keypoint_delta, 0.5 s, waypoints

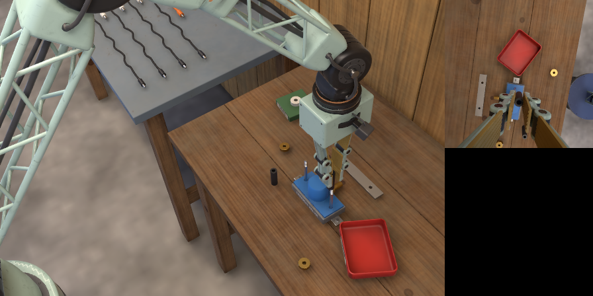R 129 949 701, 0 100 0, -86 0 -52, 17. Camera 1140, -9 76 64, 99 12 0

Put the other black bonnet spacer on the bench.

R471589432495500498508500505
